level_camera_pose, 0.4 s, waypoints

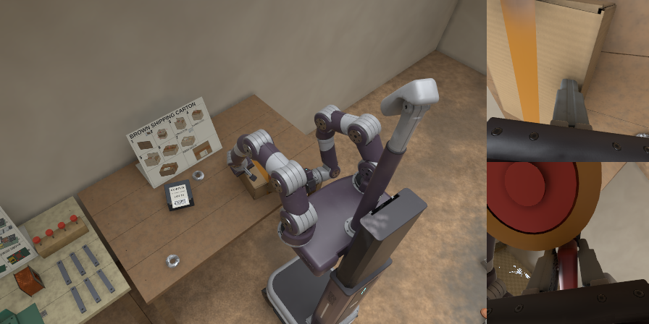R 175 1295 874, -90 2 -44, 26 84 -48, 30. L 7 1375 1030, 23 90 37, -84 38 -39, 0. Base. Camera 1494, -1 78 62, 100 1 0
R544824469410502456526584452030 L502844507523590537416538461000 B500500500

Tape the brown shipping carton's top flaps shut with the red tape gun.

R541820474410503456532573440015 L502845507523590537416537460000
